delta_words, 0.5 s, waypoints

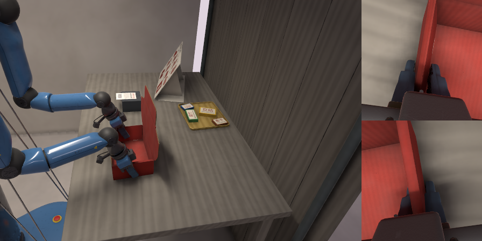R -132 819 803, 40 91 12, 29 0 -96, 13. L -208 800 1042, 41 90 12, 29 0 -96, 22. Base. Camera 843, 4 56 83, 100 -8 0

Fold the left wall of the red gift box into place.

R right 1 down 4 tipright 1 close 8 L right 2 down 12 away 4 tipaway 1 tipright 1 close 22 B500500501
